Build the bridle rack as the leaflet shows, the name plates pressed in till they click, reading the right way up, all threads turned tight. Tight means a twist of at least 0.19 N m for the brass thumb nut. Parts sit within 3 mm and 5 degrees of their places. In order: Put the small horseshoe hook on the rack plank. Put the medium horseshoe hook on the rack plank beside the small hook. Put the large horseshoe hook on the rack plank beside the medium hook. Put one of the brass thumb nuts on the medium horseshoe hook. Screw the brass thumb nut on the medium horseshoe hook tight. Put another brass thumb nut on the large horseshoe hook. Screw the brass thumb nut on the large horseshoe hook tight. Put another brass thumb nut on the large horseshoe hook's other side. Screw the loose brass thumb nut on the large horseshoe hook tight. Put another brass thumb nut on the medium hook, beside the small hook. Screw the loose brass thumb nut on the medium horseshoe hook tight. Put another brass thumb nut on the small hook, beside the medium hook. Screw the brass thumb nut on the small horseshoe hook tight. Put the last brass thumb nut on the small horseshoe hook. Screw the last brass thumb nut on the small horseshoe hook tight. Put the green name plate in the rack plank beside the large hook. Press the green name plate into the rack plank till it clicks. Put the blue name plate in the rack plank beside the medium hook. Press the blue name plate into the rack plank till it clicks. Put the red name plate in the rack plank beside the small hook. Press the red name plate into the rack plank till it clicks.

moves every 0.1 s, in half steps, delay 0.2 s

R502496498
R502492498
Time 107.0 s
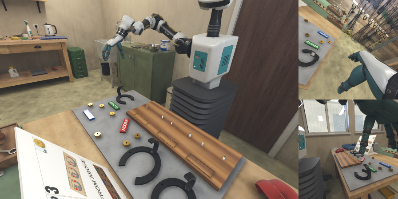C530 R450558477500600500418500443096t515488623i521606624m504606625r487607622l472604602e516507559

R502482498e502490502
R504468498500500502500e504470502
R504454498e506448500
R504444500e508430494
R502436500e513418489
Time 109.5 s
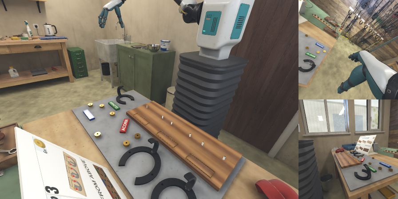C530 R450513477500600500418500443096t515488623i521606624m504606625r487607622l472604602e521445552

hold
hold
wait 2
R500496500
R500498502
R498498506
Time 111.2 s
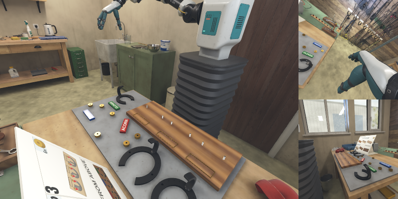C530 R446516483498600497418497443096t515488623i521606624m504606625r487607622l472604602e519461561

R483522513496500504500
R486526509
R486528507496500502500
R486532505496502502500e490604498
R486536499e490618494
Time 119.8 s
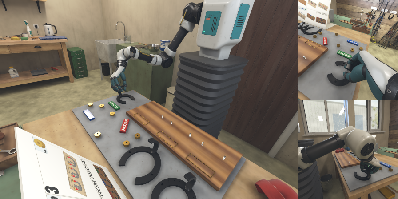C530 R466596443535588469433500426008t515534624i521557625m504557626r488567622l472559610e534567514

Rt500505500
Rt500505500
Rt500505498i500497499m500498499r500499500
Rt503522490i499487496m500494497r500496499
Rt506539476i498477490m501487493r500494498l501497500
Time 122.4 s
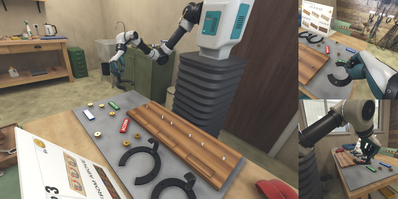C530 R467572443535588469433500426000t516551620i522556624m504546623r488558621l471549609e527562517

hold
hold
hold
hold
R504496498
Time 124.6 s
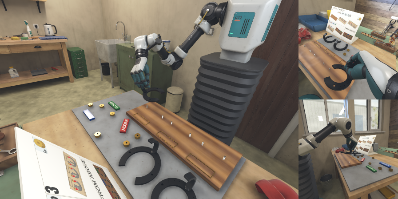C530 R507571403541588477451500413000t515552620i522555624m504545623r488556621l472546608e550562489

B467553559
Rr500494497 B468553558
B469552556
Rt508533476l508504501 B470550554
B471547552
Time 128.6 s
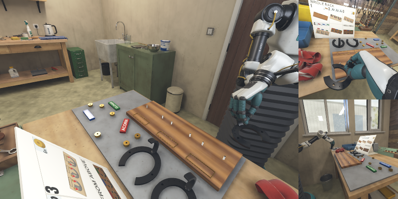C530 R588573346502592460400500494000t515552620i522555624m504544623r488554620l472545608e643567432

R457500488504570500500
R457502488504570498500
R458514490504566498500
R462522492502558498500
R476528497502538500500
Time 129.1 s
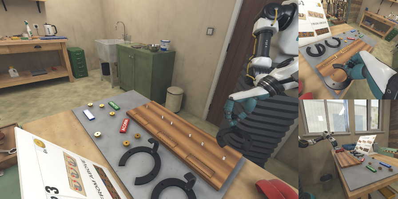C530 R576575344482593468413500549000t515552620i522555624m505544623r488554620l472545608e641556415

R490522500500518500500
R502514502
R504504502
Rl507506501
hold
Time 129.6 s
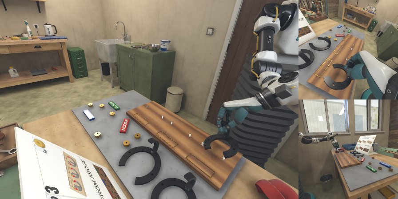C530 R570581343475594476430500572000t515552620i522555624m505544623r488554620l472545608e637548407

hold
R504498502502502504500
R504502502508502508500
R506508502515504515500r501493496
R506512502519504519500m501490493
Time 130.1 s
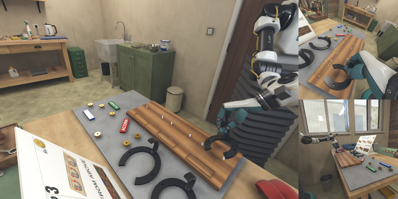C530 R570582343474593476430499572000t515552620i522555624m505544623r488554620l472545607e638548407

R508514502521504519500
R506512502519502519500
R504506502513502515500
R504502502508502508500
hold
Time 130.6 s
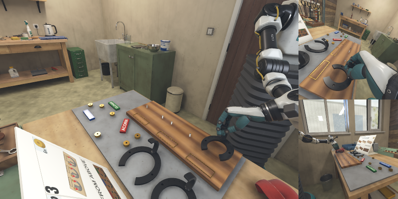C530 R570586343461592490434480572000t515552620i522554624m504544623r488554620l472545607e640544402

R504494502
hold
hold
hold
R502494502
hold
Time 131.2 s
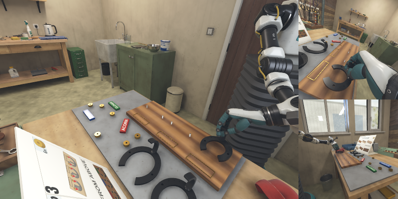C530 R570587343458590494435475572000t515552620i522554624m504544623r488554620l472545607e640542401

R502494502502502502500
R502492502504504504500
R504492502506504506500
R504492504506504506500t509533476
hold
R502494502l507506502
hold
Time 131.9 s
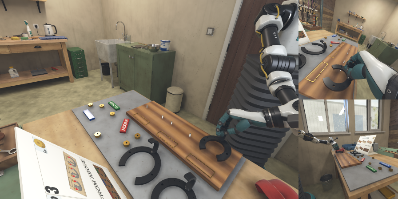C530 R570587344455589498438470572000t515552620i522554624m504544623r488554620l472545607e640539399

hold
hold
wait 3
R504492504
hold
hold
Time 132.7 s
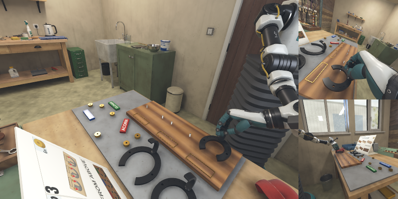C530 R570587344454589498438470573000t515552620i522554624m504544623r488554620l472546608e640538398

Rl508505501
hold
hold
R500492506500502500500l507506501 B500500501
R493492514500504500500r500493496 B500500505
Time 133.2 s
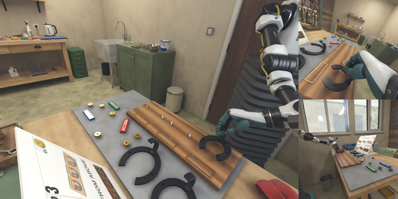C530 R570587344454589498438470573000t515552620i522554624m504544623r488554620l473546608e640538398

R485492523500506500500 B500500510
R478494531500506500500 B500500515
R474494537500508500500 B500500518
R472494539500508502500 B500500519
R474494539500508502500 B500500518
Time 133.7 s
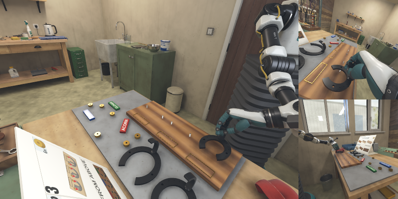C530 R570587344455589499439470573000t515553620i522554624m504544622r488553620l472546607e640540399

R478494533500506500500t510533476 B500500516
R485494525500504500500 B500500512
R491492516 B500500506
R500494508
hold
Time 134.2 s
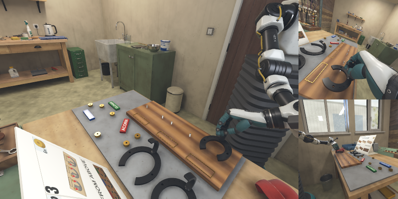C530 R570587344454589499438469573000t515553620i522554624m504544622r488553620l473545607e639544399

hold
hold
R502494504500502500500
R502498504
R502500504l507506502
R504502504500502500500
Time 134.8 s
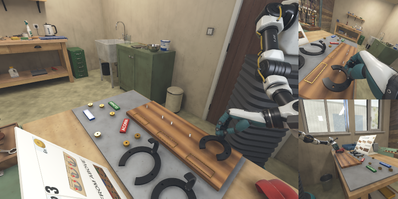C530 R570587344454589499439469573000t515553620i522554624m504544622r488553620l473545607e639545400

R504504502
R504504502
R504504502
R504504502500500502500m501491494
hold
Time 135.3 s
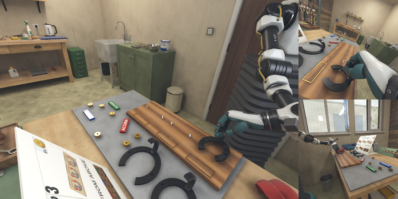C530 R570589345454589500440469574000t515553620i522554624m504544622r488553620l472545608e639544399

hold
hold
hold
R502498500
R502502500502498502500
R504504500
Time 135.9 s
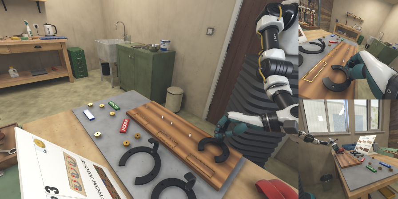C530 R570590345454589500440469574000t515553620i522554624m504544622r488553620l472545608e639543399

R506504502500500504500
R508504502496500506500
R508504504494500510500
R508502506
hold
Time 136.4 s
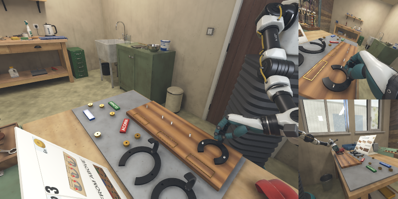C530 R570593344451587499440467573000t515553620i522554624m504544622r488553620l472545608e640543398

Rl508505501
hold
hold
R502494502
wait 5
R504494502500500500500t509532475
Ri498466477
R504496502t506522484i498476486m500494497r500495497l505505501
Rt501505495i500494498m500498499r500499499l502502500
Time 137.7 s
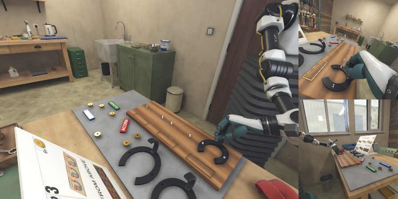C530 R570593345449586498441467574000t515553619i522554624m504544622r488553619l473546608e640544399

Rt498496499i502503502m498502501r500502500l500501500
Rt496495498i502505501m497505501r500504501l501502500
Rt497492500i501507501m498509502r500506501l502506501
Rt497475503i500519501m497527504r500515501l503521502
R502496502t497473505i499515501m498520503r500522501l502523502
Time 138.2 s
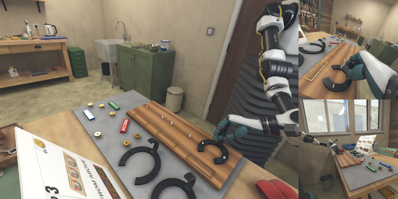C530 R570593345449586498441467574000t516550618i524558626m504544622r488555619l472547608e640544399

Rt499479504i498508500m499515501r500514501l501514501
Rt500489502m500508500r500504501l500509499
Rt501496502l499505499
Ri499499500m500504501
Rl499502500
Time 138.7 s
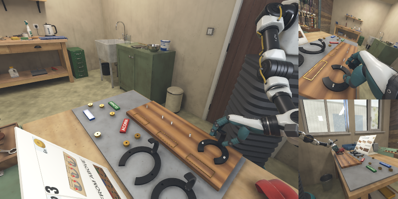C530 R571593345449586498441467574034t513522622i522574626m502568625r487575621l474570610e640544399

R504492504i499499499
R508478508t501500500
R515458511m501500499
R525434511t501501501
R532422510m502500499
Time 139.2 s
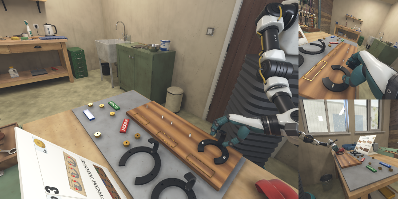C530 R571593345449586498441467574036t514521624i521573626m502572626r487573622l473574609e640545400

R526430505i500499500
R514452503
R504474500
hold
R502496502
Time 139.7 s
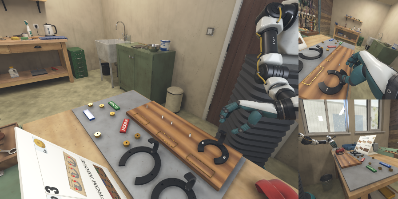C530 R576579347449586498441467574035t515522625i521572625m504572625r488573622l473574609e643550403

hold
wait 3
R502496500
hold
R502496500
hold
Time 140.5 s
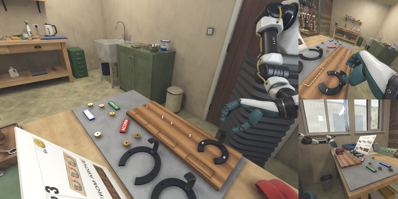C530 R576577346449586498441467574035t515522625i521572625m504572625r488573622l473574609e643550403

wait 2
B505497497
B512493491
B520488485
R496502496500500500500 B527484480
B534479476
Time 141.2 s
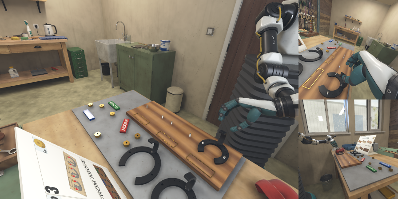C530 R574576347449586499442467574035t515522625i521572625m504572625r488573622l473574609e641549402

B539476472
B542474469
B545472467
B546471466
B545472467
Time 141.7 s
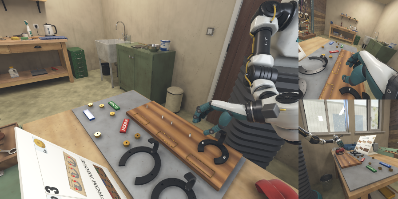C530 R547577342449586504450467580035t515522625i521572625m504572625r488573622l473574609e622550393

B542474468
B539476471
B535478474
B529482479
B522487484
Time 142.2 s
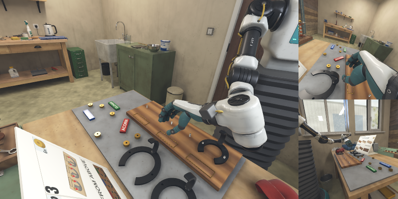C530 R517577342450586510459467585035t515522625i521572625m504572625r488573622l473574609e598550383

B514492490
hold
hold
hold
hold
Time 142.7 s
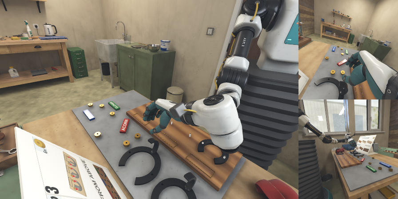C530 R506577342451586512463467587035t515522625i521572625m504572625r488573622l473574609e587550380

hold
hold
hold
hold
hold
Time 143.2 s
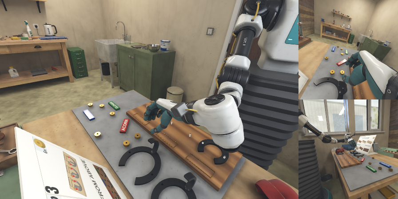C530 R507577342451586512463467587035t515522625i521572625m504572625r488573622l473574609e586550380

hold
hold
hold
R506496496500488496500
R512494493500472492500
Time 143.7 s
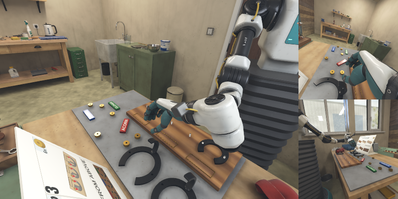C530 R507577342450586512463467587035t515522625i521572625m504572625r488573622l473574609e586550380

R521492487503448486500
R527488483505432482500
R529488479509422480500
R529488477511420481500
R529490475515418483500
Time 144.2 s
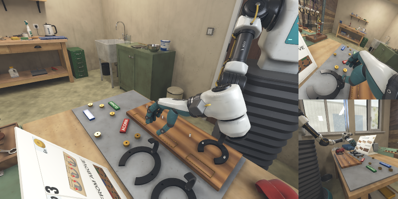C530 R510577339456590499437470572035t515522625i521572625m504572625r488573622l473574609e591557387

R529490473517416485500
R529490471519416487500
R529488471521416489500
R531488472522418493500
R531490472524416497500
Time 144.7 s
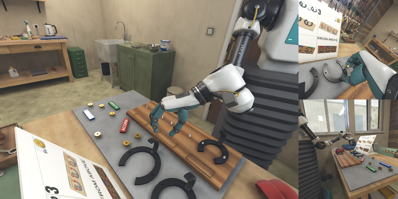C530 R518575332477596487403477505035t515522625i521572625m504572625r488573622l473574609e595565398

R531490472524416499500
R531490472524416503500
R534490470524414507500
R536490470522414509500
R535490472521412513500
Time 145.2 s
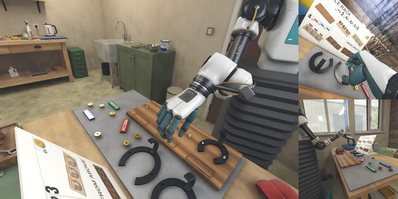C530 R524573326485599493418484445035t515522625i521572625m504572625r488573622l473574609e592565401

R535490472517414515500
R535490474515414519500
R535490474513414521500
R535492476511412523500
R535492476507412522500
